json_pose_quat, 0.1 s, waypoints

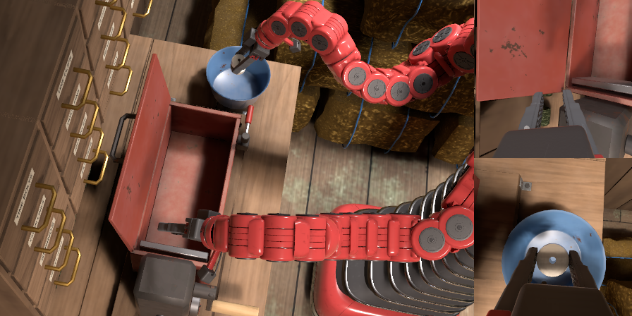R 671 -198 142, 42 1 -91, 1 -100 0, 40. L 736 359 329, 64 -20 -74, -77 -17 -62, 25. Camera 634 821 1666, 0 -44 -90, -98 -17 9
{"right": {"position": [0.671, -0.198, 0.142], "rotation": [0.003, -0.977, -0.004, -0.215], "gripper": 0.040}, "left": {"position": [0.736, 0.359, 0.329], "rotation": [0.153, -0.692, 0.626, -0.327], "gripper": 0.025}}

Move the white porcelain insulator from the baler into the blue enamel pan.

{"right": {"position": [0.666, -0.203, 0.134], "rotation": [0.001, -0.977, -0.005, -0.214], "gripper": 0.031}, "left": {"position": [0.736, 0.360, 0.328], "rotation": [0.150, -0.689, 0.628, -0.329]}}
